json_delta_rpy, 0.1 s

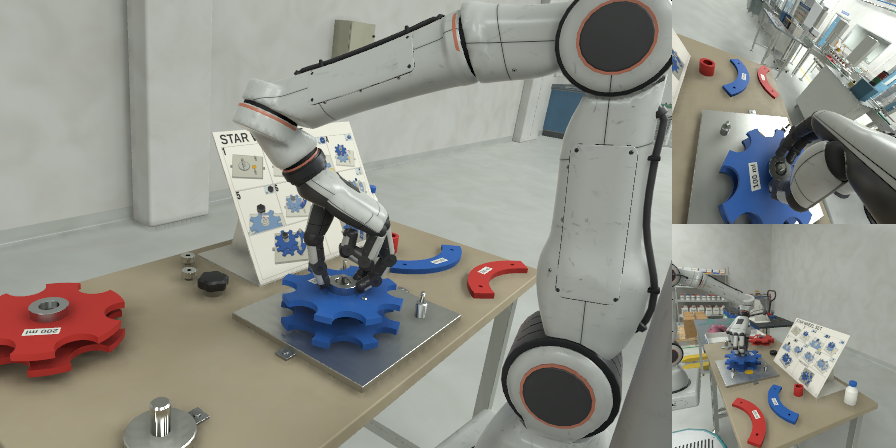R 418 -1 91, 3 -1 -100, -54 -84 0, 39, tips 21 37 177, 33 97 178, 8 96 177, -15 61 79, -31 59 72. Base. Camera -102 565 447, 66 -68 -33, -69 -72 10

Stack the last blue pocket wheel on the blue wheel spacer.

{"arm": {"position": {"x": -0.2, "y": -0.2, "z": -1.3}, "rotation": {"roll": -0.2, "pitch": -0.1, "yaw": 0.0}, "grip": 0.18, "thumb": {"thumb_x": -1.0, "thumb_y": -7.0, "thumb_z": 1.9}, "index": {"index_x": 0.8, "index_y": 3.7, "index_z": 0.8}, "middle": {"middle_x": -0.3, "middle_y": 2.6, "middle_z": 1.3}}}
